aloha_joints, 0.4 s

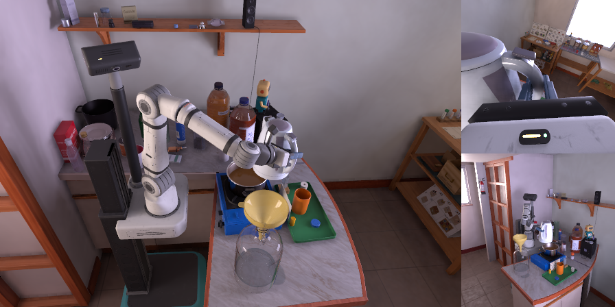R joints 36 1 105 77 57 68, 586 -151 1384, 86 40 -33, 48 -84 24, 21. Torso joints 553. Base. Camera 275 -935 2037, 8 77 -63, 100 -7 4
[0.622, 0.016, 1.834, 1.350, 1.002, 1.187, 0.19, 0.553, 0.000, 0.000, 0.000]

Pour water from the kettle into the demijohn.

[0.509, -0.080, 1.954, 1.341, 1.134, 1.152, 0.00, 0.554, 0.000, 0.000, 0.000]
